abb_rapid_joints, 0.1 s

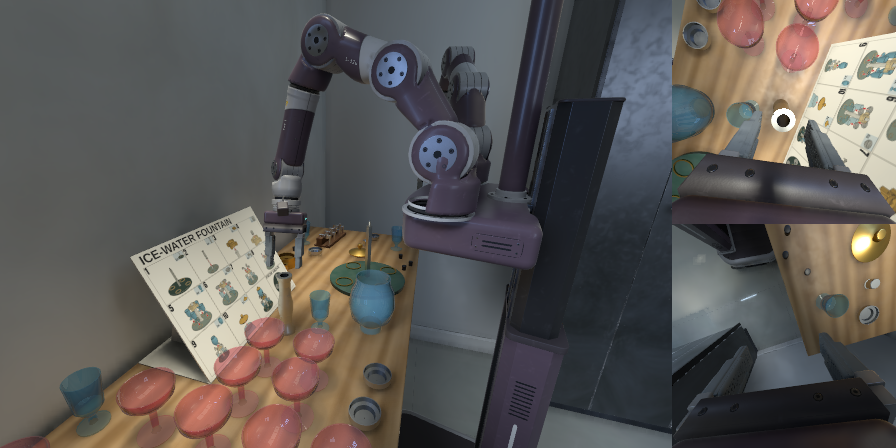R joints 65 22 20 118 0 21 22, 194 -475 245, 0 1 -100, 100 4 0, 94. L joints -1 34 21 107 -31 25 -38, 396 229 195, -8 23 -97, 93 37 1, 60. Torso joints 845. Base. Camera -31 761 507, 45 -84 -30, -88 -48 1
T_ROB_R: MoveAbsJ [65.1,22.0,19.6,118.2,0.4,20.7,22.3], vmax, fine, tool0;
T_ROB_R: g_MoveTo 94.0;
T_ROB_L: MoveAbsJ [-1.4,34.3,21.2,107.2,-31.2,25.4,-37.7], vmax, fine, tool0;
T_ROB_L: g_MoveTo 60.0;
Set_torso [845.3];
Set_base [0.0,0.0,0.0];

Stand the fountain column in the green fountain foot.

T_ROB_L: MoveAbsJ [-1.2,36.8,22.9,105.3,-34.2,24.1,-34.7], vmax, fine, tool0;
Set_base [0.0,0.1,0.0];
